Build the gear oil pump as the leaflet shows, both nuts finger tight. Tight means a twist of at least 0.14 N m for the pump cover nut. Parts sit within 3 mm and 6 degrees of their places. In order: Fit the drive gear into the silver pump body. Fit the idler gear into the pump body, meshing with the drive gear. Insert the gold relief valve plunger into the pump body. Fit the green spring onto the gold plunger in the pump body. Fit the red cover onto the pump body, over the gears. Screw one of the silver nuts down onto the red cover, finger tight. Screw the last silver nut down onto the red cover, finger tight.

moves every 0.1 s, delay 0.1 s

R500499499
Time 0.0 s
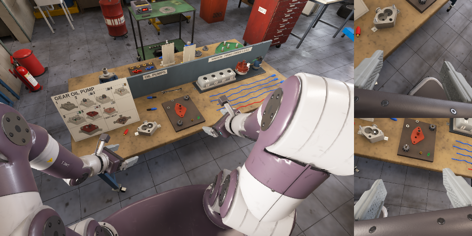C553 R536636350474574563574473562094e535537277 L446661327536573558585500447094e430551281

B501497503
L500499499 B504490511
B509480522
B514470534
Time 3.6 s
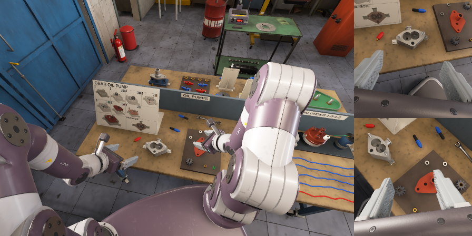C553 R525669346461575553571488570066e545554307 L446660327536573558585500447094e430550280

R483551492496496505500
R484547493496497504500
R486542493497497503500
R488533494497498503500
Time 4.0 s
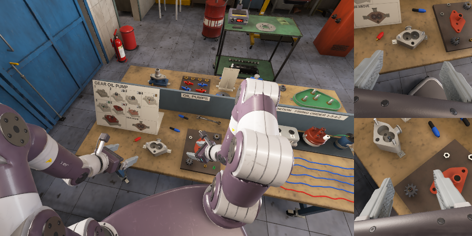C553 R517692343452575546567497574066e547579325 L446660327536573558585500447094e430550280

R491524495498498502500
R496513497499499501500
hold
hold
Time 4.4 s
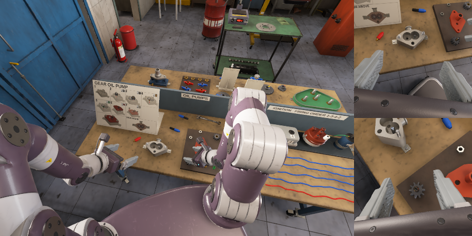C553 R515699342450575543566500576066e547587328 L446660327536573558585500447094e430550280

hold
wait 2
R499498499
hold
Re497498483
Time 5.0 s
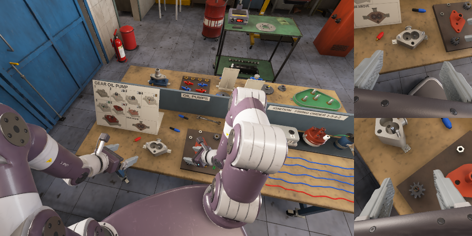C553 R514698342450575544566500576066e547587328 L446660327536573558585500447094e430550280

Re497498484 Le500500501
hold
R500501499500500500474
R499512500
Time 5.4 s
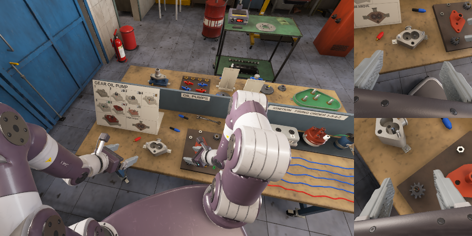C553 R514698342450575544566500575066e546586325 L446660327536573558585500447094e430550280

R497525502
R497532501
R499532500
R500527499
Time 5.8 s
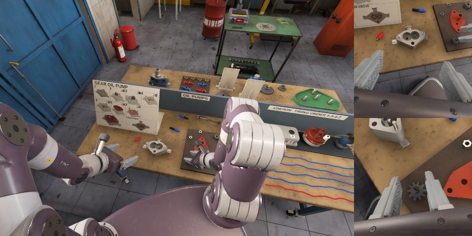C553 R513709343450575543565500576040e545595327 L446660327536573558585500447094e430550280

R501520498
R501510498e498509493 Le500500501
hold
R500499499
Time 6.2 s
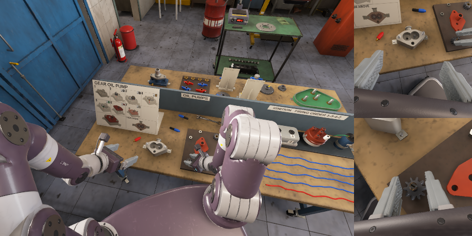C553 R514716343450575544566500576040e545604326 L446660327536573558585500447094e430550280

R500499499499500500500
hold
hold
R499499499500500500467
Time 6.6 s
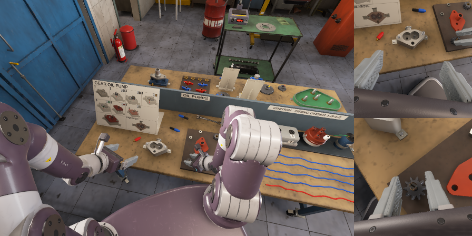C553 R514716343450575543566501575040e545604327 L446660327536573558585500447094e430550280

hold
R500499499
hold
R500497499
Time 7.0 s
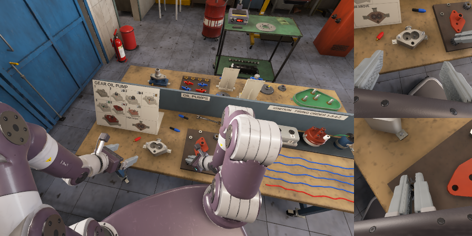C553 R514716343450575543566501575011e545604327 L446660327536573558585500447094e430550280

R500488499
R499477500
R493466502501498500500
R484460505501497500500
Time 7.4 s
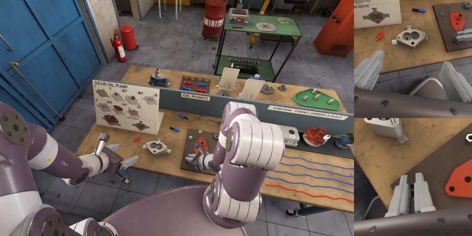C553 R512707343450575543565500576011e543595325 L446660327536573557585500447094e430550280

R471467512500496500500
R460478518500495501500
R454489521501495501500
R453495522501496501500
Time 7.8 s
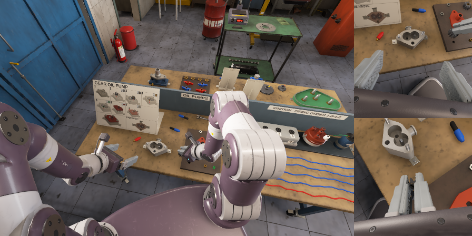C553 R498698350448575540560500580011e529585325 L446660327536573558585500447094e430550280

R453498522500496501500
R453498522500495501500
R453498521501495500500
R454498520501496500500
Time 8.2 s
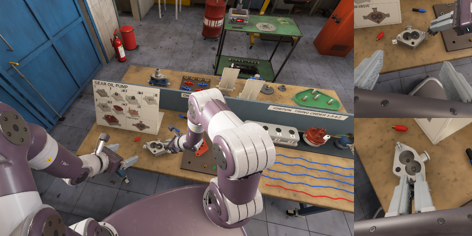C553 R479698359445575536555500584011e516586326 L446660327536573558585500447094e430550280

R459499518500497500500
R467502515500497501500
R480508510501497501500
R492513505
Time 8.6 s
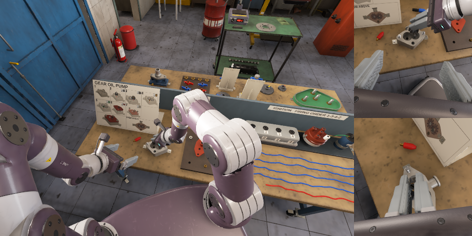C553 R465700366443575534551500586011e508590328 L446660326536573558585500447094e431550280

R499511501
R501506499
R501502499
R501501499
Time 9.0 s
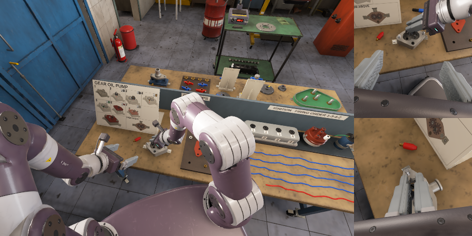C553 R464703366443575534551500586011e507593328 L446660326536573558585500447094e430550280

hold
hold
hold
R499500500
R497500500
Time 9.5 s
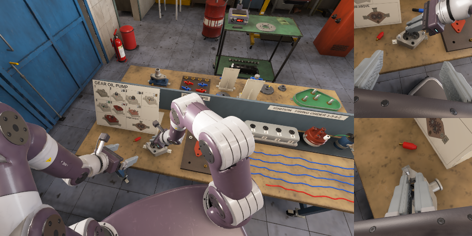C553 R464704366443575534551500586011e507594329 L446660326536573558585500447094e430550280

R495500501499500500500
R495500501
R496501500
R498502499
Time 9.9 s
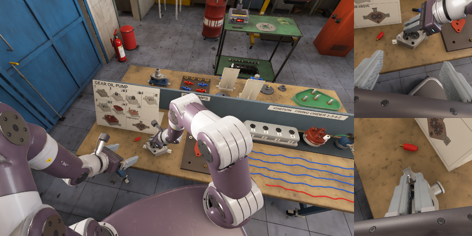C553 R462705367443575533551501586011e506595329 L446660326536573558585500447094e430550280

R500503499
R501504499
R501505500
R501505499
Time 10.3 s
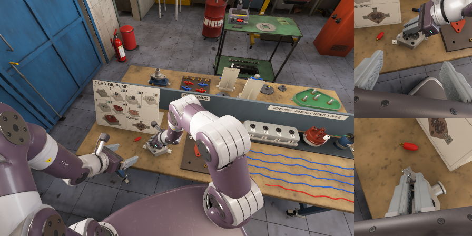C553 R462706367443575533551501586011e505596329 L446660326536573558585500447094e430550280

R501504499
R501504499
R501505499
R500505499
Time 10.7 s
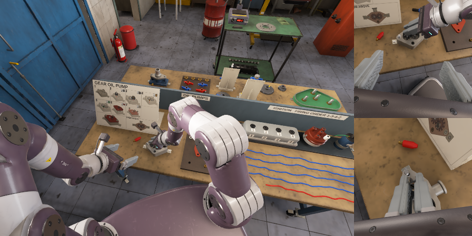C553 R462709367443575533551501586011e505599330 L446660326536573558585500447094e430550280

R500504499
R501504499
R501505499
R501504499
